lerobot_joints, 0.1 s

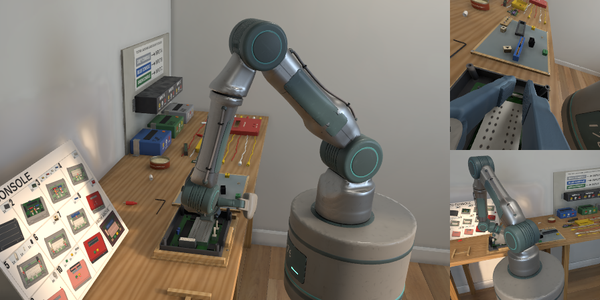R joints -7 39 127 -53 61 -14, 369 -130 31, -30 -74 -60, -93 36 1, 19. Torso joints 130. Base. Camera 606 1015 660, -21 -91 -35, -98 21 4
{"j1.pos": -7.5, "j2.pos": 39.4, "j3.pos": 127.1, "j4.pos": -53.3, "j5.pos": 60.5, "j6.pos": -14.3, "grip.pos": 21, "t1.pos": 129.7, "forward.pos": 0.0, "left.pos": 0.0, "turn_left.pos": 0.0}

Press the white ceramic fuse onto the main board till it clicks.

{"j1.pos": -7.6, "j2.pos": 40.1, "j3.pos": 127.0, "j4.pos": -53.5, "j5.pos": 60.2, "j6.pos": -13.8, "grip.pos": 18, "t1.pos": 129.6, "forward.pos": 0.0, "left.pos": 0.0, "turn_left.pos": 0.0}
